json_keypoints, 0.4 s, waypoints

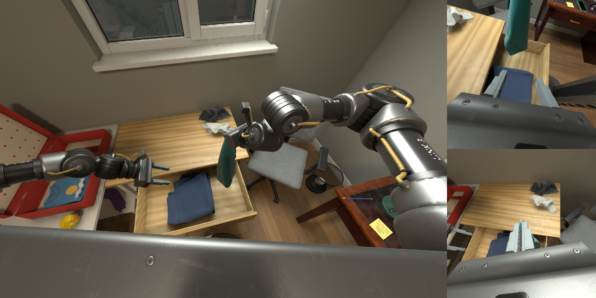R 514 3 570, 64 45 -62, 59 -81 1, 4. L 397 269 401, 20 -70 -69, -96 -28 0, 59. Base. Head 3 54. Camera 123 5 1002, 58 3 -81, 5 -100 0
{"right": {"points": [437.6, -50.8, 644.3, 507.2, 13.3, 569.4, 521.3, -6.3, 569.7]}, "left": {"points": [372.8, 352.8, 483.8, 359.1, 258.1, 401.3, 435.2, 280.5, 401.0]}, "base": [0.0, 0.0, 0.000], "head": [0.052, 0.948]}

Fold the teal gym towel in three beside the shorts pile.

{"right": {"points": [442.9, -64.3, 647.7, 500.8, 7.8, 570.1, 520.1, -9.2, 573.0]}, "left": {"points": [381.7, 347.9, 474.4, 369.6, 248.7, 397.1, 445.7, 271.0, 397.2]}, "head": [0.049, 0.950]}
